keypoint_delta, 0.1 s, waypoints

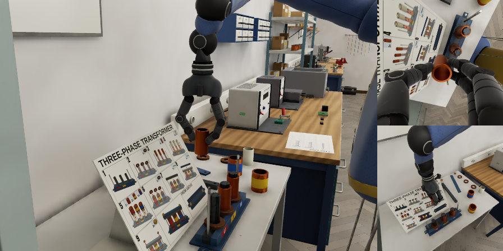R 39 279 935, 0 100 0, 98 0 -18, 29, tips 0 -25 175, 15 26 177, -15 26 178. Base. Camera 551, 0 26 97, 100 -1 0

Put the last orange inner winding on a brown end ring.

R526544443517500500486499493t500520492i500483494m500483494 B500500499
